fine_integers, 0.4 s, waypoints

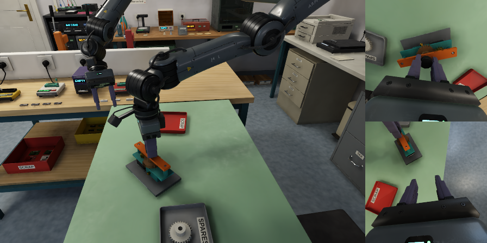R 621 -232 1018, 18 61 -77, 96 -28 0, 46. L 603 25 965, 0 0 -100, -36 -93 0, 28. Base. Camera 854 489 1401, -53 -65 -54, -77 63 -1
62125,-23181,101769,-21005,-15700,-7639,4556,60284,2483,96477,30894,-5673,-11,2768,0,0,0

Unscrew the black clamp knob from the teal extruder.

62127,-23185,101766,-21007,-15699,-7638,4556,60282,2490,96477,30892,-5685,-10,4268,9,15,-4
